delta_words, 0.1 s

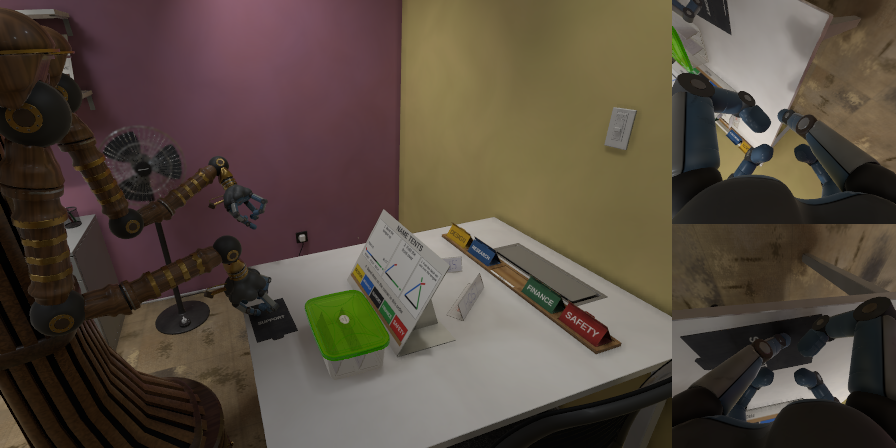R -304 796 1055, 13 96 24, 45 -27 85, 14, tips 0 0 178, 35 0 132, 0 34 132, -34 0 132. L -370 659 1443, 47 80 -38, -86 51 0, 15, tips 0 0 179, 35 0 132, 0 -35 132, -34 0 132. Base. Camera 814, -2 42 91, 100 5 0

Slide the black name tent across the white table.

R left 8 down 4 away 38 tipaway 0 open 7t500493504i500500500m500500500r500500500 L right 0 open 1t500500500i500500500m500500500r500500501 B500500500
